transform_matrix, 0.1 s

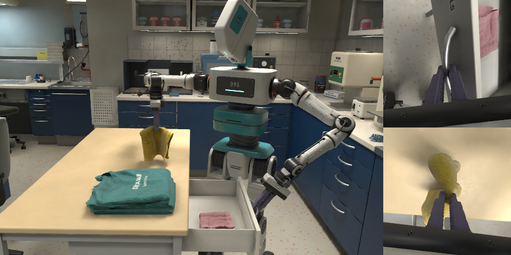R 317 -363 993, -9 -5 -100, -86 -49 10, 11. L 381 221 716, 30 -50 -81, 40 -70 59, 12. Base. Camera 1636 597 1442, -84 -48 -26, -50 87 2
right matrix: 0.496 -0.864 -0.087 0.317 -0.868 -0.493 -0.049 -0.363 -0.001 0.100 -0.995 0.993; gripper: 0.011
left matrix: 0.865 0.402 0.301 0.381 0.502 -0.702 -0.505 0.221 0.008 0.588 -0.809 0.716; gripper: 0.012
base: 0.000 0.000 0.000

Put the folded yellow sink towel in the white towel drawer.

right matrix: 0.496 -0.865 -0.074 0.331 -0.869 -0.493 -0.045 -0.342 0.002 0.087 -0.996 0.994; gripper: 0.007
left matrix: 0.864 0.405 0.299 0.380 0.503 -0.704 -0.502 0.224 0.008 0.584 -0.812 0.715; gripper: 0.000
